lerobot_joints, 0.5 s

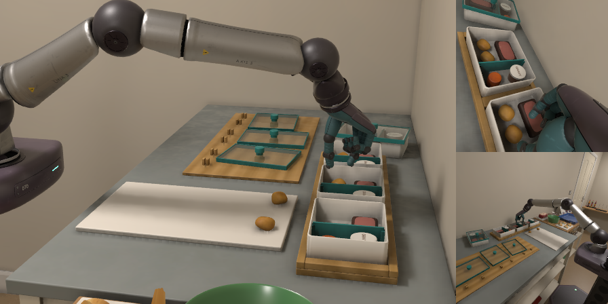R joints 4 62 26 40 0 56 -35, 757 142 944, -13 2 -99, 75 66 -9, 22, tips 15 21 124, 15 73 126, 6 43 74, -10 40 66, -21 39 60. Torso joints 630. Base. Camera 793 -1044 1322, -21 93 -30, 98 22 0
{"j1.pos": 4.3, "j2.pos": 61.6, "j3.pos": 26.0, "j4.pos": 40.4, "j5.pos": 0.1, "j6.pos": 56.4, "j7.pos": -35.4, "grip.pos": 23, "thumb_x.pos": 15.0, "thumb_y.pos": 20.6, "thumb_z.pos": 124.5, "index_x.pos": 15.4, "index_y.pos": 72.9, "index_z.pos": 125.6, "middle_x.pos": 6.5, "middle_y.pos": 43.2, "middle_z.pos": 73.7, "ring_x.pos": -10.0, "ring_y.pos": 40.0, "ring_z.pos": 65.7, "little_x.pos": -21.3, "little_y.pos": 39.2, "little_z.pos": 59.5, "t1.pos": 630.4, "forward.pos": 0.0, "left.pos": 0.0, "turn_left.pos": 0.0}

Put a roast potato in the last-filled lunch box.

{"j1.pos": 11.0, "j2.pos": 49.2, "j3.pos": 22.7, "j4.pos": 63.9, "j5.pos": 5.1, "j6.pos": 38.7, "j7.pos": -19.8, "grip.pos": 23, "thumb_x.pos": 15.1, "thumb_y.pos": 20.3, "thumb_z.pos": 124.5, "index_x.pos": 15.4, "index_y.pos": 73.0, "index_z.pos": 125.6, "middle_x.pos": 6.5, "middle_y.pos": 43.3, "middle_z.pos": 73.5, "ring_x.pos": -10.1, "ring_y.pos": 40.0, "ring_z.pos": 65.7, "little_x.pos": -21.0, "little_y.pos": 39.2, "little_z.pos": 59.5, "t1.pos": 630.4, "forward.pos": 0.0, "left.pos": 0.2, "turn_left.pos": 0.0}
